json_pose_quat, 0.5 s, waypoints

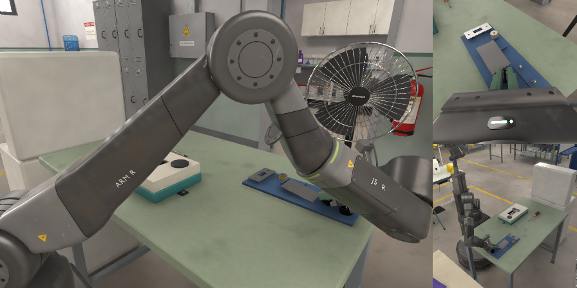R 642 -260 31, 40 72 -57, 87 -49 -1, 11. Base. Camera 20 -451 371, 70 63 -33, 67 -74 1
{"arm": {"position": [0.642, -0.260, 0.031], "rotation": [0.236, -0.766, -0.445, -0.399], "gripper": 0.011}, "base": [0.000, 0.000, 0.000]}

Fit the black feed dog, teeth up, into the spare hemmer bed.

{"arm": {"position": [0.635, -0.241, 0.068], "rotation": [0.224, -0.775, -0.438, -0.397], "gripper": 0.000}}
